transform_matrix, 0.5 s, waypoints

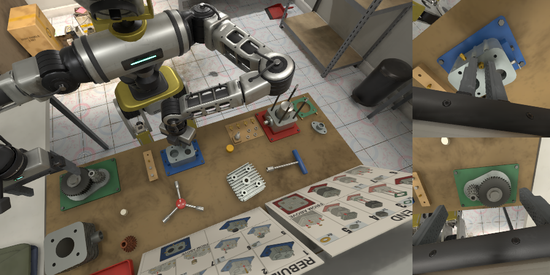R 283 -349 225, 0 0 -100, 0 -100 0, 110. L 271 11 76, 0 0 -100, 80 59 0, 14. Base. Camera 590 -49 736, -40 21 -89, 47 88 -1
right matrix: 1.000 0.001 0.000 0.283 0.001 -1.000 0.000 -0.349 0.000 0.000 -1.000 0.225; gripper: 0.110
left matrix: -0.594 0.805 -0.001 0.271 0.805 0.594 0.003 0.011 0.003 0.001 -1.000 0.076; gripper: 0.014
base: 0.000 0.000 0.000

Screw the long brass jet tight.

left matrix: -0.854 0.520 -0.002 0.271 0.520 0.854 0.002 0.011 0.003 0.000 -1.000 0.076; gripper: 0.000
